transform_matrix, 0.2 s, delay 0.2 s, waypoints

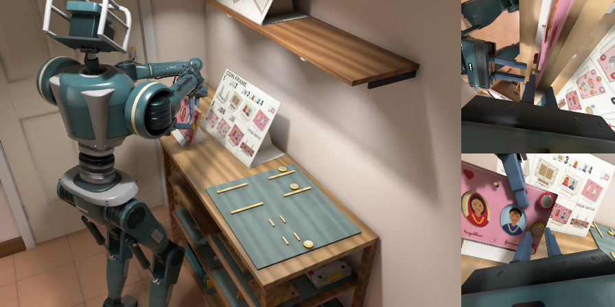R 423 -36 918, 81 -49 -33, -31 -82 48, 26. L 494 -26 950, -50 -28 -82, 81 -50 -32, 12. Base. Camera -863 -1101 1879, 70 45 -55, 54 -84 -1
right matrix: 0.503 -0.309 0.807 0.423 0.284 -0.822 -0.493 -0.036 0.816 0.477 -0.326 0.918; gripper: 0.026
left matrix: 0.319 0.807 -0.496 0.494 0.819 -0.498 -0.284 -0.026 -0.476 -0.316 -0.820 0.950; gripper: 0.012
base: 0.000 0.000 0.000

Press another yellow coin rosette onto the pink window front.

right matrix: 0.667 -0.188 0.721 0.390 0.299 -0.819 -0.490 -0.086 0.682 0.542 -0.491 0.930
left matrix: 0.316 0.809 -0.495 0.494 0.822 -0.494 -0.283 -0.026 -0.474 -0.317 -0.821 0.942; gripper: 0.000
